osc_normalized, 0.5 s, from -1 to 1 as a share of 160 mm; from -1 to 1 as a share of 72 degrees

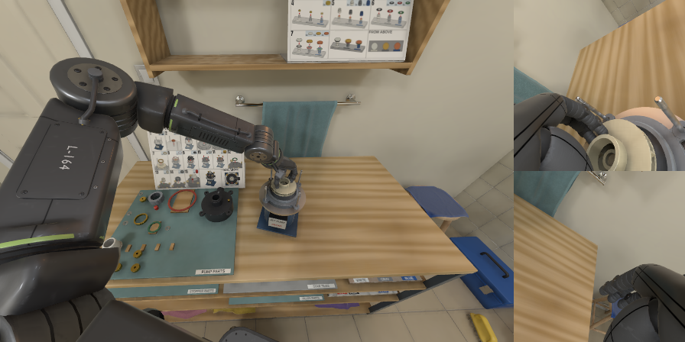R 418 -386 382, 0 0 -100, 100 0 0, 81, tips 13 -10 103, 18 89 104, 3 90 105, -11 90 102, -24 88 86. L 535 61 205, -1 2 -100, -81 59 2, 43, tips 13 -12 105, 20 -67 105, 5 -68 105, -9 -34 55, -18 -33 50. Base. Head 18 42. Camera 132 23 610, 71 23 -67, 31 -95 0

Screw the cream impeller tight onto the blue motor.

[0.002, 0.002, 0.000, 0.000, 0.000, 0.000, -1.00, 0.000, 0.000, 0.000, 0.000, 0.000, 0.000, 0.000, 0.000, 0.000, 0.000, 0.000, 0.000, 0.000, 0.000, 0.000, 0.006, -0.001, 0.005, 0.005, -0.005, 0.791, -0.06, 0.000, 0.000, 0.000, 0.000, 0.000, 0.000, 0.000, 0.000, 0.000, 0.000, 0.000, 0.000, 0.000, 0.000, 0.000, 0.000, 0.000, 0.000, 0.000, 0.000]
